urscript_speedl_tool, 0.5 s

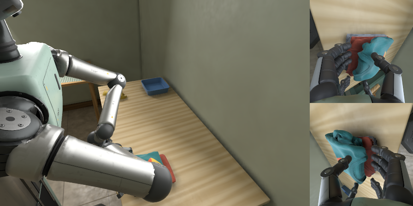R -104 807 490, 50 83 25, -79 56 -25, 49, tips 0 -34 145, 23 33 147, 0 32 147, -23 32 146. L -147 807 619, 55 83 13, 76 -56 33, 49, tips 0 34 145, 23 -33 146, 0 -33 146, -23 -33 147. Base. Camera 897, 0 57 82, 100 0 0

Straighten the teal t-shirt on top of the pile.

speedl(in_tool([0.004, 0.057, -0.055, -0.03, 0.00, 0.00]), a=5) # right
rq_move(152) # right
set_thumb([0.000, 0.000, 0.000]) # right
set_index([0.000, 0.000, 0.000]) # right
set_middle([0.000, 0.002, 0.000]) # right
set_ring([0.000, 0.000, 0.000]) # right
speedl(in_tool([0.003, -0.064, -0.056, 0.03, 0.01, 0.00]), a=5) # left
rq_move(152) # left
set_thumb([0.000, 0.002, 0.000]) # left
set_index([0.000, -0.003, 0.000]) # left
set_middle([0.000, -0.003, 0.000]) # left
set_ring([0.000, -0.002, 0.000]) # left
set_base([0.000, 0.000, 0.000])
